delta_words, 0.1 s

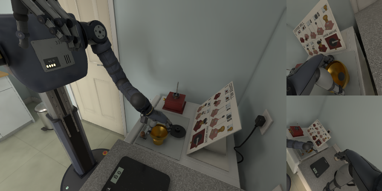R -202 60 301, 0 100 0, 100 0 -3, 96, tips 15 -12 123, 21 106 124, 4 106 125, -13 107 122, -28 104 102. L 79 536 478, -1 100 0, -100 -1 -8, 93, tips 16 6 125, 21 -101 125, 4 -102 126, -13 -98 121, -28 -97 106. Base. Camera 626, 0 54 84, 100 0 0

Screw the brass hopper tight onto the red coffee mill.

R right 0 L up 11 tipaway 0 close 15t501459501i499521503m500513500r500507501l500500500 B500500500
